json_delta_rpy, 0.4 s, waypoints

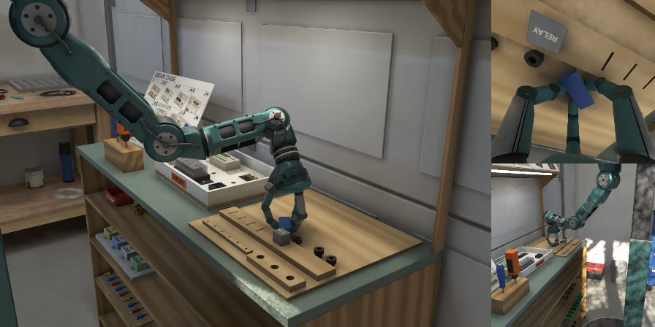R 534 -218 871, 0 0 -100, 11 99 0, 31, tips 0 -20 151, 25 15 153, -19 11 150. Base. Camera -148 -1057 1389, 52 79 -32, 83 -56 -1

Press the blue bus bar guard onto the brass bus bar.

{"arm": {"position": {"x": 5.9, "y": 13.2, "z": 14.0}, "rotation": {"roll": 0.0, "pitch": 0.0, "yaw": 1.6}, "grip": 0.10, "thumb": {"thumb_x": 0.0, "thumb_y": 6.5, "thumb_z": -2.6}, "index": {"index_x": -16.3, "index_y": -9.7, "index_z": -7.1}, "middle": {"middle_x": 8.0, "middle_y": -2.0, "middle_z": -2.9}}}
